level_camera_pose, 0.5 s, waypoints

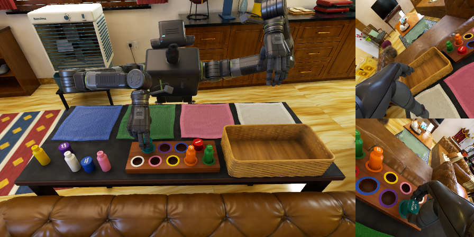R -124 501 479, -1 100 1, 0 1 -100, 32, tips 15 22 124, 24 69 125, 6 68 126, -10 43 56, -22 42 51. L 312 313 625, 0 100 0, -1 0 100, 96, tips 15 12 123, 21 -106 124, 4 -106 125, -13 -107 122, -28 -104 102. Base. Camera 572, -1 64 77, 100 2 0
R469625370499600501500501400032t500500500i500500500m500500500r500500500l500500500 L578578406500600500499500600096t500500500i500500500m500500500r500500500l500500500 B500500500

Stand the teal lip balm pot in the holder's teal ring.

R469628370499600501500501400017t501516496i499493499m500491497
